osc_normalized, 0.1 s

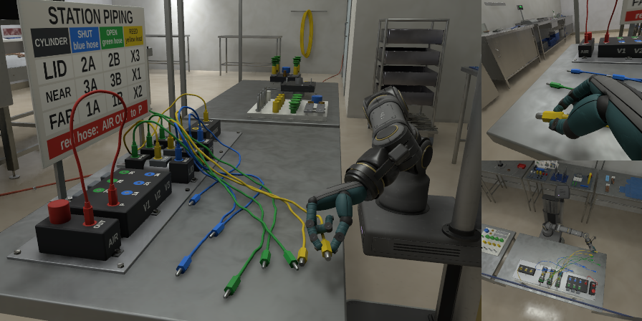R 283 651 47, 0 78 -62, 100 -2 -2, 2, tips 10 29 104, 14 50 105, 5 37 54. Base. Camera 295 1216 357, 19 -93 -31, -98 -20 0

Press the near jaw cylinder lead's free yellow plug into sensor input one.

[0.022, -0.056, 0.034, -0.072, -0.042, 0.077, 1.00, 0.000, 0.000, 0.000, 0.000, 0.000, 0.000, 0.000, 0.006, -0.007, 0.000, 0.000, 0.000]
